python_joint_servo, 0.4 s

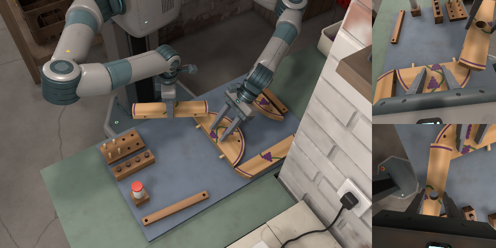R joints 106 44 -114 136 -90 73 38, 422 -194 871, 0 0 -100, 78 -62 0, 55. L joints 83 18 -95 89 -77 52 -36, 597 -111 831, -9 -58 -81, -99 15 0, 50. Torso joints 631. Base. Camera 1108 -698 1966, -44 37 -81, 65 76 -1
right.servo_j([1.859, 0.776, -1.983, 2.380, -1.575, 1.276, 0.660])
right.gripper.move(0.055)
left.servo_j([1.440, 0.320, -1.661, 1.554, -1.344, 0.900, -0.621])
left.gripper.move(0.050)
torso.move(0.631)
base.move(0.000, 0.000, 0.000)

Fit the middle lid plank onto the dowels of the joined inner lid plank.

right.servo_j([1.865, 0.840, -2.003, 2.245, -1.542, 1.281, 1.069])
right.gripper.move(0.044)
left.servo_j([1.414, 0.298, -1.682, 1.527, -1.353, 0.903, -0.632])
torso.move(0.630)
